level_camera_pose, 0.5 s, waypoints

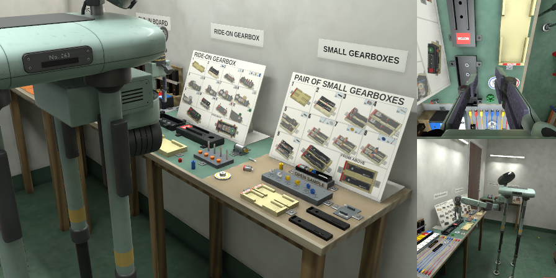R -196 488 1646, 0 100 0, -76 0 -65, 34. Base. Camera 628, 0 37 93, 100 1 0
R451622661500600500424500435034 B500500500

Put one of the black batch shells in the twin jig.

R451622662 B508593499
